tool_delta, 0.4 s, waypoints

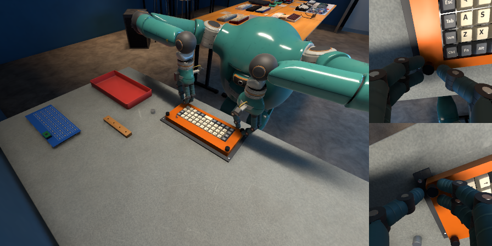R 7 453 624, -1 100 0, 53 1 -85, 16, tips 0 -17 145, 12 16 147, -12 16 147. L 218 454 450, 0 100 0, -64 0 77, 15, tips 0 17 146, 12 -16 147, -12 -16 146. Base. Camera 501, 1 69 72, 100 -1 0

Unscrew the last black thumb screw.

R503501500500500608501t500501500i500500500m500500500 L497499500500500609501t500499500i500500500m500500500 B500500500
